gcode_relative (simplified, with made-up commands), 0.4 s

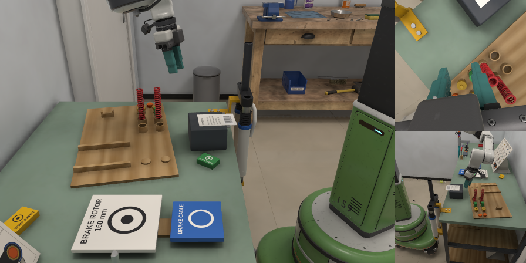R 464 -395 198, -16 17 -97, 75 66 -1, 33. Base. Camera 840 590 558, -36 -79 -49, -91 42 0

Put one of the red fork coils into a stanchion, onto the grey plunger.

G91 G1 X57.9 Y5.1 Z-19.7 A0.0 B0.0 C3.6 S33.0
